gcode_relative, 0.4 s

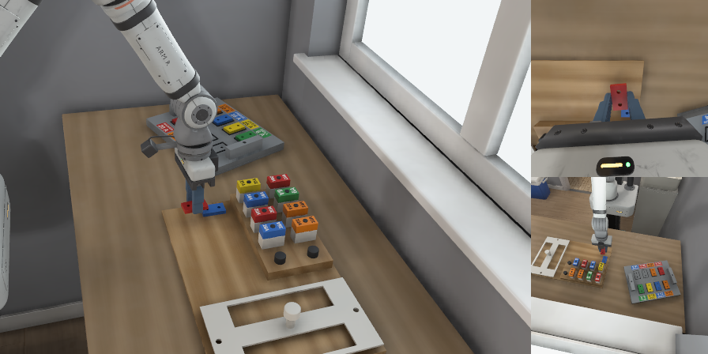R 524 74 54, 1 0 -100, -9 100 0, 27. Camera 309 -837 776, 31 76 -57, 94 -32 7

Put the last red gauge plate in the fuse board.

G91 G1 X29.9 Y89.4 Z8.7 A0.1 B0.1 C4.9 S23.2
